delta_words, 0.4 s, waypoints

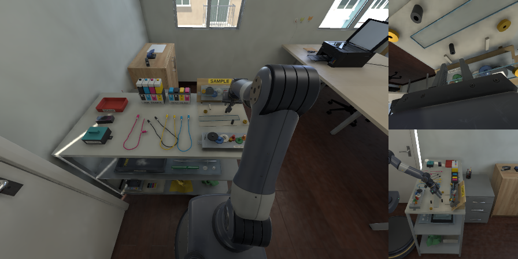R 215 509 633, 6 85 52, -99 0 12, 32. Base. Head 0 50. Camera 594, 0 77 64, 100 0 0

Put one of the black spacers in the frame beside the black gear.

R left 2 down 8 away 10 ccw 1 B500500500
